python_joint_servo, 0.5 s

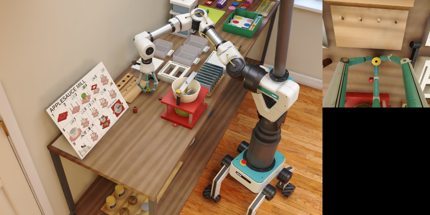R joints 61 114 -55 97 -74 81 -4, 371 -613 804, 0 0 -100, -99 15 0, 23, tips 0 -19 199, 15 9 199, -15 9 199. Torso joints 156. Base. Camera 1375 553 2119, -50 -53 -69, -73 69 0
arm.servo_j([1.064, 1.993, -0.963, 1.697, -1.299, 1.413, -0.070])
arm.gripper.move(0.023)
arm.move_thumb(0.000, -0.019, 0.199)
arm.move_index(0.015, 0.009, 0.199)
arm.move_middle(-0.015, 0.009, 0.199)
torso.move(0.156)
base.move(0.000, 0.000, 0.000)

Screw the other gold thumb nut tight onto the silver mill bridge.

arm.servo_j([1.142, 2.042, -0.779, 1.722, -1.256, 1.664, -0.618])
arm.gripper.move(0.008)
arm.move_thumb(0.000, -0.011, 0.197)
arm.move_index(0.004, 0.002, 0.195)
arm.move_middle(-0.003, 0.001, 0.195)
